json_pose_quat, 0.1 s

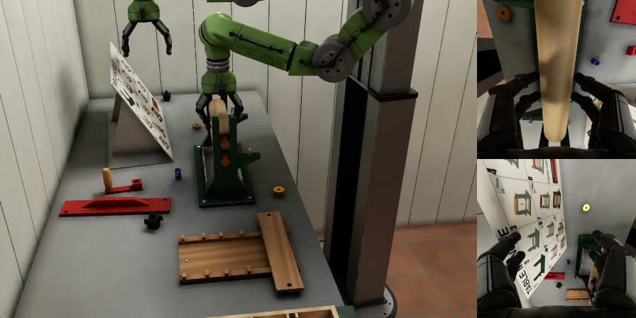R 502 -283 295, 0 0 -100, -99 13 0, 112, tips 18 -64 147, 18 64 147, -18 64 147, -18 -64 147. L 343 11 167, -1 -1 -100, 99 -12 -1, 52, tips 18 34 146, 18 -34 146, -18 -34 146, -18 33 146. Base. Camera 593 1269 763, -20 -85 -49, -97 24 -1
{"right": {"position": [0.502, -0.283, 0.295], "rotation": [0.001, 0.661, -0.751, 0.000], "gripper": 0.112, "thumb": [0.018, -0.064, 0.147], "index": [0.018, 0.064, 0.147], "middle": [-0.018, 0.064, 0.147], "ring": [-0.018, -0.064, 0.147]}, "left": {"position": [0.343, 0.011, 0.167], "rotation": [0.000, -0.749, -0.662, 0.005], "gripper": 0.052, "thumb": [0.018, 0.034, 0.146], "index": [0.018, -0.034, 0.146], "middle": [-0.018, -0.034, 0.146], "ring": [-0.018, 0.033, 0.146]}, "base": [0.000, 0.000, 0.000]}

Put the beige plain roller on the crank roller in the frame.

{"right": {"rotation": [0.001, 0.661, -0.751, 0.001], "middle": [-0.018, 0.063, 0.147]}, "left": {"position": [0.342, 0.011, 0.167], "gripper": 0.065, "thumb": [0.018, 0.040, 0.146], "index": [0.018, -0.041, 0.146], "middle": [-0.018, -0.041, 0.146], "ring": [-0.018, 0.042, 0.146]}}
